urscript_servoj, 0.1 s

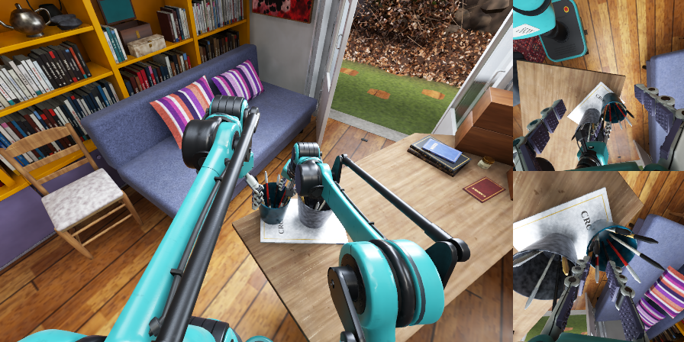R joints -40 46 114 4 73 35, 587 310 1000, 17 24 -96, -9 97 23, 31. L joints 27 -14 96 0 90 -27, 344 343 1187, 0 0 -100, 0 100 0, 116. Torso joints 191. Camera 50 62 1701, 56 41 -72, 59 -81 0
servoj([-0.6933, 0.8050, 1.9893, 0.0770, 1.2716, 0.6157]) # right
rq_move(188) # right
servoj([0.4694, -0.2452, 1.6736, -0.0022, 1.5626, -0.4695]) # left
rq_move(0) # left
set_torso([0.191])

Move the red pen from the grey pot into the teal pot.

servoj([-0.6897, 0.7151, 1.8635, 0.0779, 1.2737, 0.6121]) # right
rq_move(116) # right
